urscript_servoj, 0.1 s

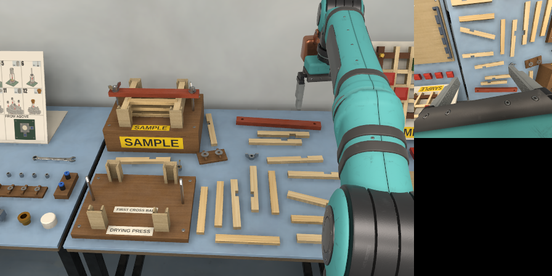R joints 14 -6 95 0 91 -14, 580 -127 267, 0 0 -100, 0 100 0, 110. Camera -200 213 802, 78 -5 -63, -8 -100 -2
servoj([0.2401, -0.1009, 1.6516, -0.0006, 1.5892, -0.2403])
rq_move(0)

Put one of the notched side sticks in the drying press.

servoj([0.2385, -0.1029, 1.7160, -0.0006, 1.5278, -0.4219])
rq_move(93)
